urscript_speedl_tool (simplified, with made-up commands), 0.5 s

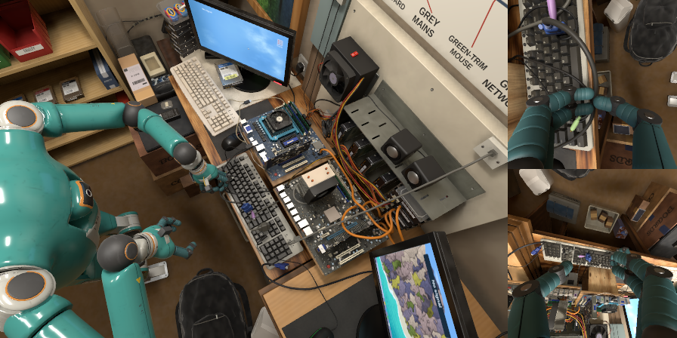R -185 767 143, 31 90 31, -72 1 69, 58, tips 0 -38 146, 12 37 147, -12 37 147. L -111 971 358, 40 90 -17, -88 33 -34, 0, tips 0 10 130, 12 -6 132, -12 -6 131. Base. Camera 1776, 2 91 42, 100 -2 0

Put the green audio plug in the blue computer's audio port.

right: speedl(in_tool([0.000, 0.000, 0.000, 0.00, 0.00, 0.00]), a=5)
right: rq_move(136)
right: set_thumb([0.000, 0.000, 0.000])
right: set_index([0.000, 0.000, 0.000])
right: set_middle([0.000, 0.000, 0.000])
left: speedl(in_tool([-0.036, 0.056, -0.022, -0.05, 0.07, 0.20]), a=5)
left: rq_move(255)
left: set_thumb([0.000, 0.000, 0.000])
left: set_index([0.000, 0.000, 0.000])
left: set_middle([0.000, 0.000, 0.000])
set_base([0.000, 0.000, 0.000])
